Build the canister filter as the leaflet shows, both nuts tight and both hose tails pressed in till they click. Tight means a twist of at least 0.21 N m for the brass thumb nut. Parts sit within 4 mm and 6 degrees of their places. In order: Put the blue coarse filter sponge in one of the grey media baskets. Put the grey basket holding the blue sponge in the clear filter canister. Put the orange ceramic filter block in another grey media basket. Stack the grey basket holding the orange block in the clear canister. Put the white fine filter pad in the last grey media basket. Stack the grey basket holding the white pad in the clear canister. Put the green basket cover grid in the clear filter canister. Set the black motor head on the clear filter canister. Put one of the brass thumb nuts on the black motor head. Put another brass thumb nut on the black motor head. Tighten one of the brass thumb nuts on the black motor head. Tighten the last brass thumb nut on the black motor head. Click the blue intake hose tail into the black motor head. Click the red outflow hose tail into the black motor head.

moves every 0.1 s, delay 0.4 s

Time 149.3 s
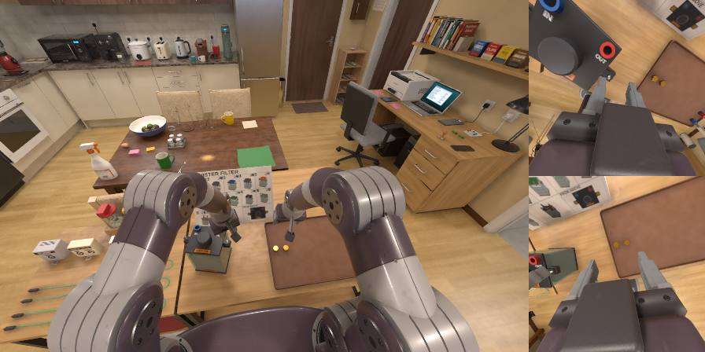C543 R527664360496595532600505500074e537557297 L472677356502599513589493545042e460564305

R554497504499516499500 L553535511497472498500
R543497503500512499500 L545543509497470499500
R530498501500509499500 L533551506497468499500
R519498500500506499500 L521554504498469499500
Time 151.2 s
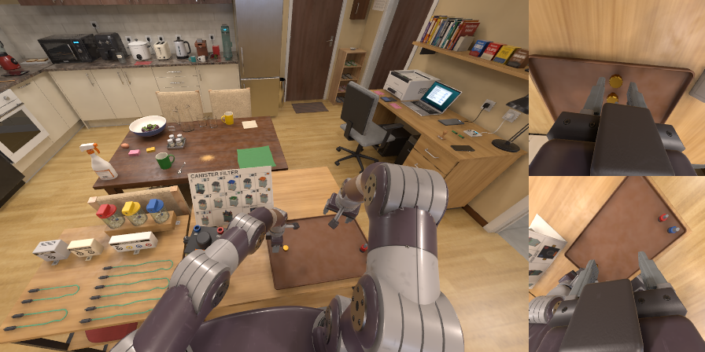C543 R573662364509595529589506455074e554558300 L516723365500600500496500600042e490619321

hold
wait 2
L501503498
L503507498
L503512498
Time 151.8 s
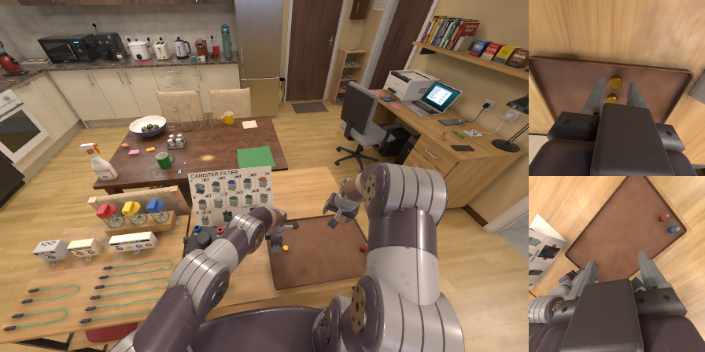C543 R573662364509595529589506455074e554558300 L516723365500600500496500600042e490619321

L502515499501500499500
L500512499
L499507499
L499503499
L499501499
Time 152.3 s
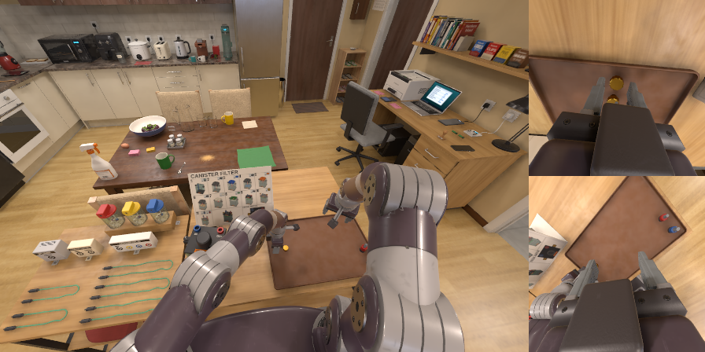C543 R573662364509595529589506455074e554558300 L517726365500600499496501600042e490622320

hold
L499500499500500500460
L500499499500500500460
L500499499500500500474
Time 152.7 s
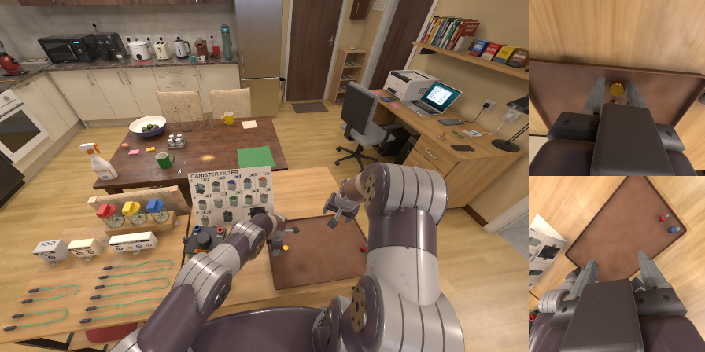C543 R573662364509595529589506455074e554558300 L517730365500600500496500600042e490626320

hold
L499499499
hold
hold
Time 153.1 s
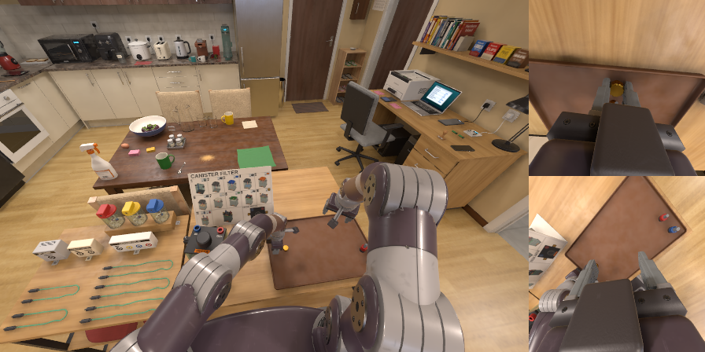C543 R573662364509595529589506455074e554558300 L517730365500600500496500600026e490627320

R494505499499495499497 L498491499
R489512499498489498491 L495481498500499500500
R480523499496479496500 L484467497500497500500
R473533500494470495491 L472457495500494500500
R466541499492463494500 L462452492500491500500
R463545499492459494492 L455451491499489501500
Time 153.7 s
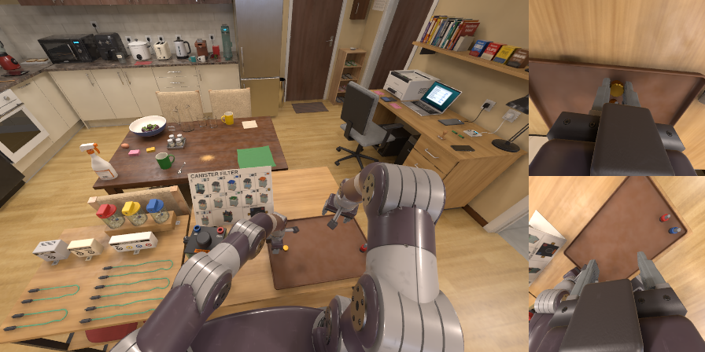C543 R571664364508595529591504459065e553558301 L517728365500600500496500600026e490625320

R463546499493458495500e487528536 L453452490499489501500e485470498
R463547499493458495494 L452452490499489501500
R463547499493457496500 L451452490500489500500
R463545499493457496500 L451453490499488500500
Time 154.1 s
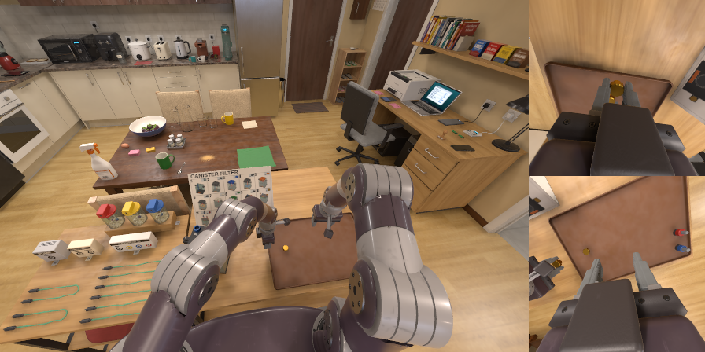C543 R558682365503598520599494511048e550568313 L502708362501600501484499599026e482598321

R464544499494458497500 L451453490499488501500
R466543499494461498500 L452453491499489501500
R471536500495466499500 L453454491499489501500
R477528499496473499500 L455456491499489501500
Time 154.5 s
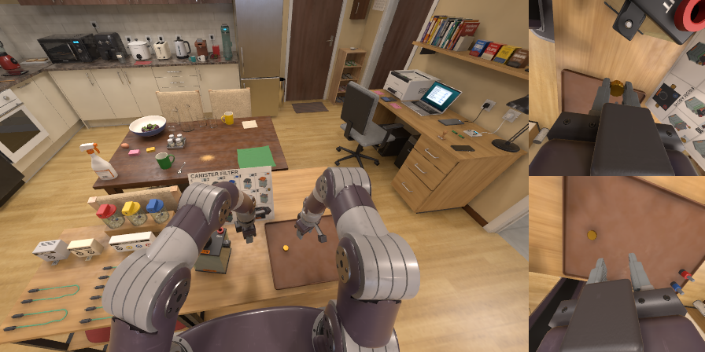C543 R543702365500600509573493568042e543583326 L482689359501600501468499595026e468579314

R484519499498482500500 L461462492499490501500
R490511499499489500500 L469469493499492501500
R496504500500494501500 L479479495499495501500
L487487497499497500500
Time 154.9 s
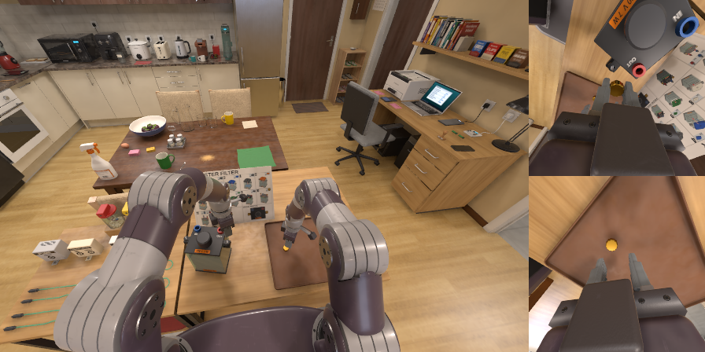C543 R531718365500600501532499595042e535598332 L462670356501600501453499588026e457564305

L494493499
R500499500
hold
hold
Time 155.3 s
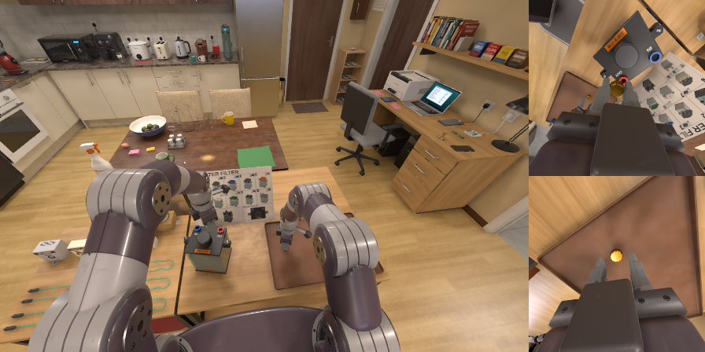C543 R529721365500600499521501598042e533601334 L453661354500600500446500584026e452559301

hold
hold
hold
R501499499 L501499499
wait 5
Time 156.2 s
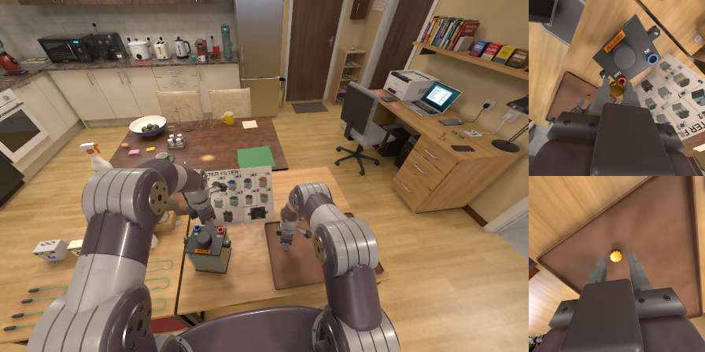C543 R529721365500600500522501598042e534601333 L452660354500600500446500584026e451558300

hold
R501505498501500499500
R502512497
R502518497
R502520498
R501516498
R500510499
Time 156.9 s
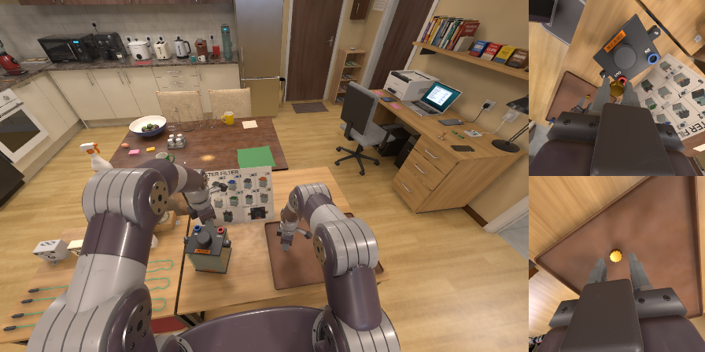C543 R529723365500600500522500598042e534602334 L452660354500600500446500584026e451558301

R500505499
R500502499
hold
hold
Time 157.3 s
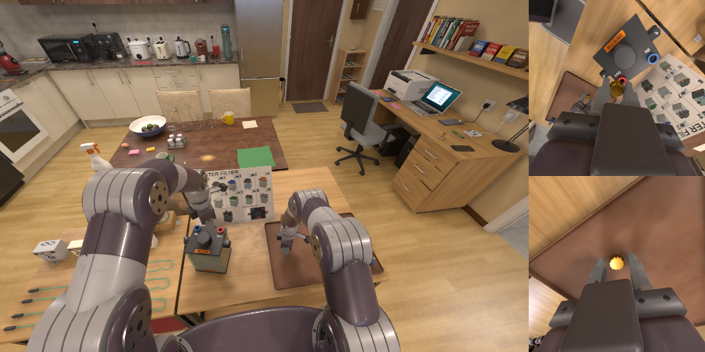C543 R529731364500600500522500598042e533610335 L452660354500600500446500584026e451558300

R500499499500500500460
R500499499500500500460
R500499499500500500474
hold
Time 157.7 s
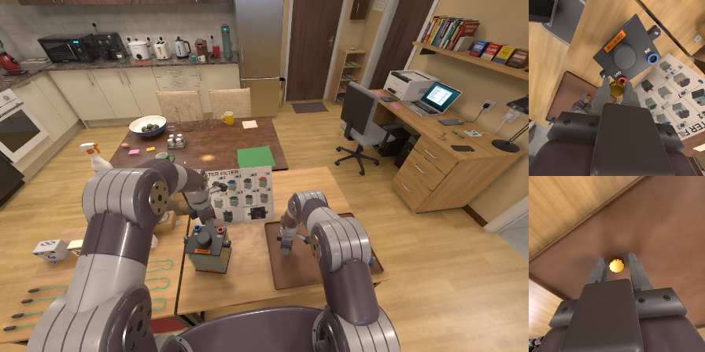C543 R530731364500600500522500598042e534610335 L452660354500600500446500584026e451558300

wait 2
R499491499 L496501499501495500500
R495481498500498500500 L490505500501490501500
R485472496500487500500 L481510500500481501500
R475466494500475500500 L473514501500472500500
R467464493500466500500 L466517502500466500500
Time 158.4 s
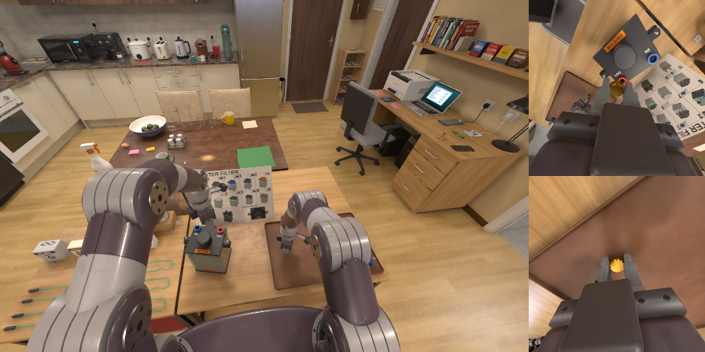C543 R529731364500600500522500598026e534610335 L452660354500600500445500583026e451558300

R463466492499460500500 L464518502500464501500
R462468491499457500500 L465519501500464501500
R461469491500457500500 L467518501500466501500
R461470491500457501500 L472516501501471501500
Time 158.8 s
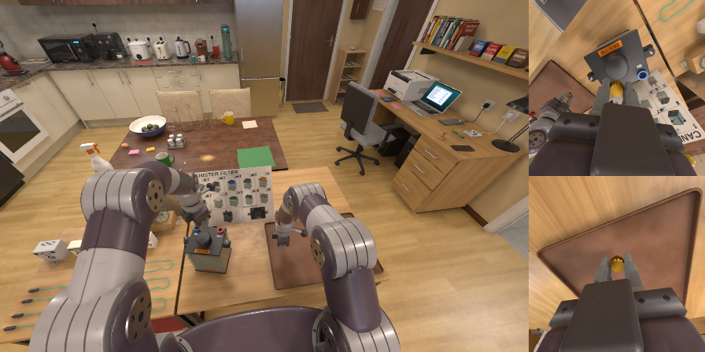C543 R520717363500600501490499600026e527597331 L441666355501600500417501556026e446562304

R461470490499457501500 L479513501501477501500
R461470490499458500500 L487510500500486501500
R461469491500458500500 L493507500500494501500
R462469491499458500500 L497504500
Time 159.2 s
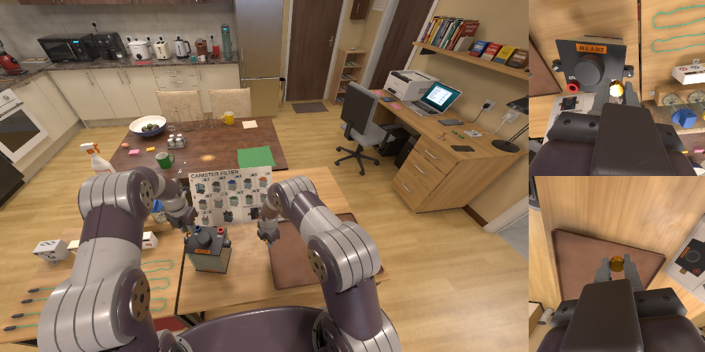C543 R504704359500600501434499575026e519587325 L427674356501600500401501511026e438568308

R461469492499458501500
R461470491499459501500 L501499499500500500500
R463472491500461500500
R468476492500466500500
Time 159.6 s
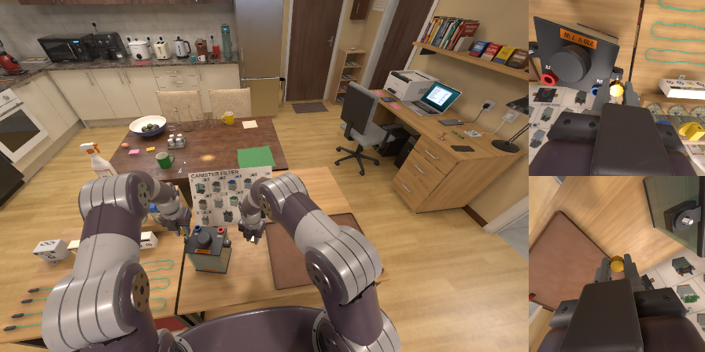C543 R488692356501600501403501522026e511580318 L423678357500600500400500497026e436571310

R474481494500473501500
R482489496499483501500
R488495497500492500500
R495498498500497500500
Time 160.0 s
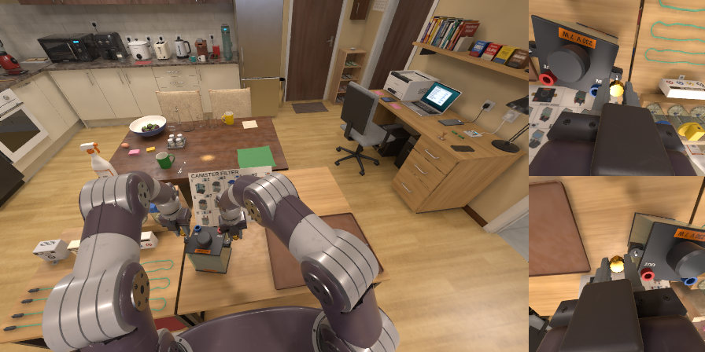C543 R473681353501600501404501472026e506576314 L423678357500600500400500497026e436571310

hold
hold
hold
hold
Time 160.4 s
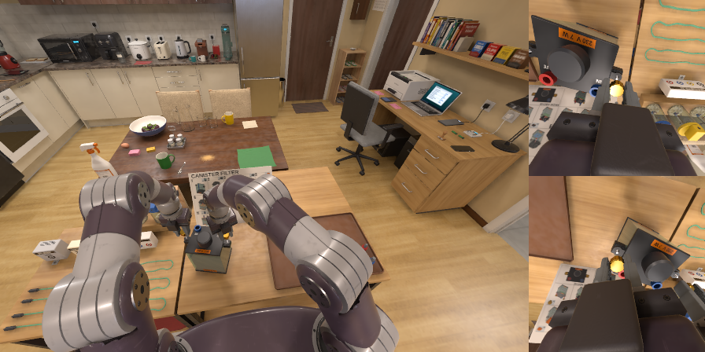C543 R466677352501600500413501451026e502576312 L423678357500600500400500497026e436571310

hold
R502500499 L502498499
hold
R502499499
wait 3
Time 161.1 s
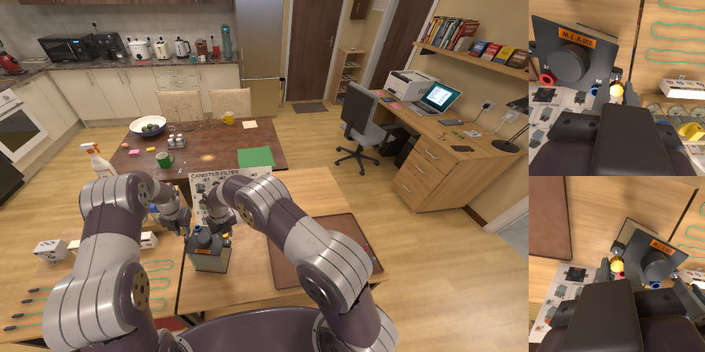C543 R466678352500600500413500451026e502576312 L423678357500600500400500497026e436571310

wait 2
R501505498 L500503500
R502511498 L499507500
R501512499 L500507500
R501509499 L500504500
R501505498 L501502499
L501501498
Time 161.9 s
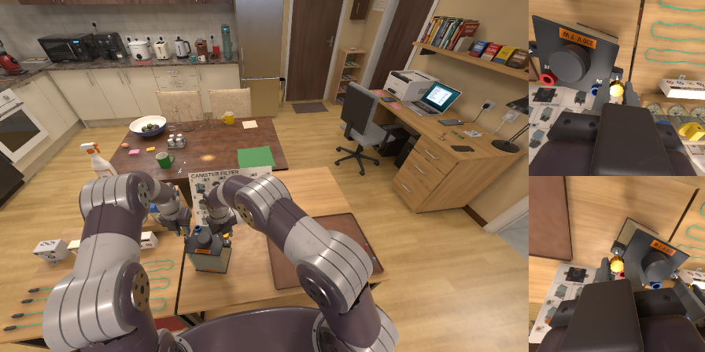C543 R466678352500600500413500451026e502576312 L423678357500600500400500497026e436572310

R502500499
L501500499
hold
hold
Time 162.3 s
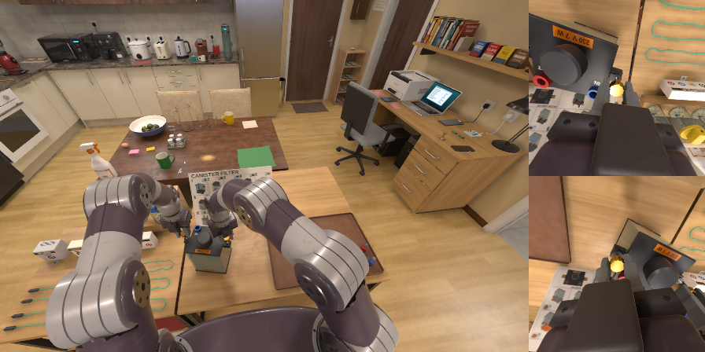C543 R466683351500600500413500451026e501579313 L423681357500600500400500497026e436573311

R500502499 L501501500
R500505498 L501504499
R501506499 L501505499
R501506499 L501504500
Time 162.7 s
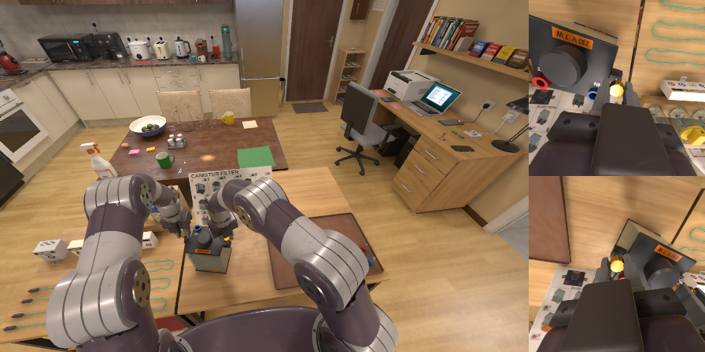C543 R466683352500600500413500451026e501579313 L423682357500600500400500497026e435574312

R500503499 L500504500
R500503499 L500503500
hold
hold
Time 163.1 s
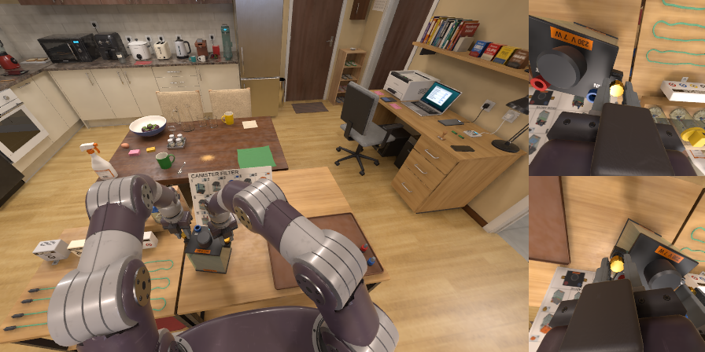C543 R466685352501600500413501451026e501580314 L423683357500600499400500497026e435575312

R501503499500523500500 L500500500500523500500
R501503499500546500500 L500500500500546499500
R501503499500556500500 L500500500500556499500
R501503499500557500500 L500500500500557499500
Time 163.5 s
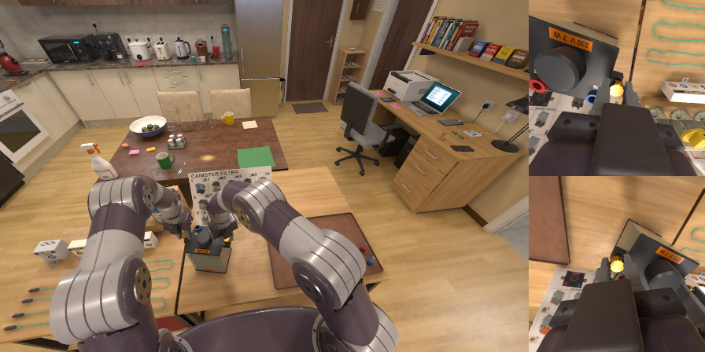C543 R466685352500600500413500451026e500581314 L423684358500600500400500497026e435576313

R501503499500557500500 L501500500500557499500
R501503499500557500500 L501500500500557498500
R501503499500557500500 L501500500500557498500
R501503499500557500500 L501500499500557499500
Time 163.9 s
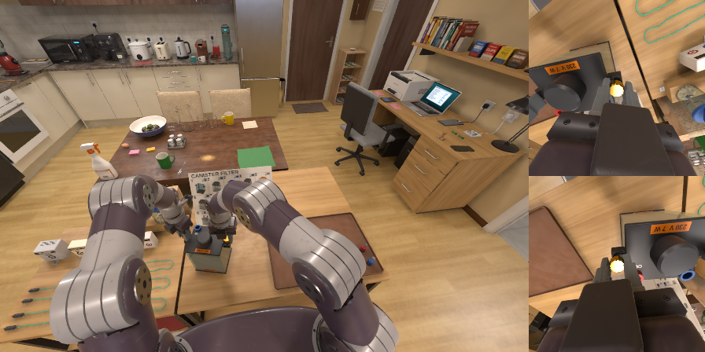C543 R466685352500600500401500512026e500581314 L423684358499600500418500557026e435576313

R502503499500557500500 L501500499499557499500
R502503499500558500500 L501500499499557499500
R502503499500558500500 L501500499500557499500
R502503498500557500500 L501500499500557499500
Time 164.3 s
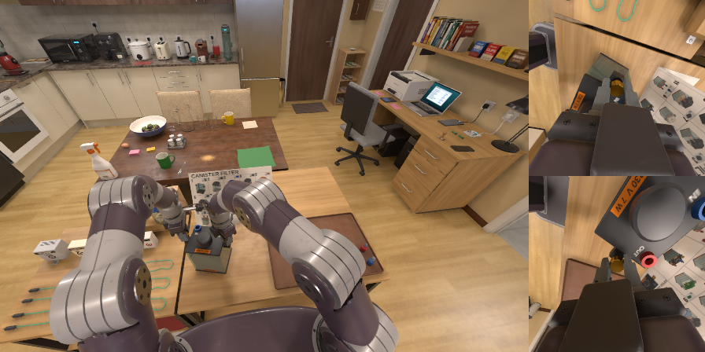C543 R466685352500600500451500587026e500581314 L423684358500600501496499600026e435575313

R502503498500557500500 L501500498499556499500
R502503498500557500500 L501500498499557499500
R502503498500557500500 L501500498500557499500
R502503498500557500500 L500500498500556499500
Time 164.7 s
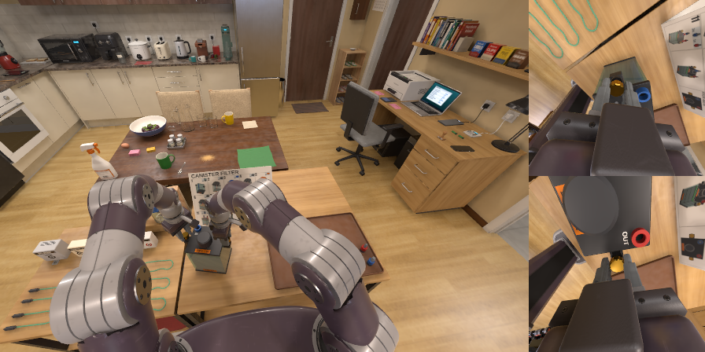C543 R466685352500600500531500595026e500580314 L423684358500600500572500570026e435575313

R502503498500558500500 L500500498500556499500
R501503498500557500500 L500499498500556499500
R501503498500557500500 L500499498500557499500
R501503497500557500500 L500499498500557499500
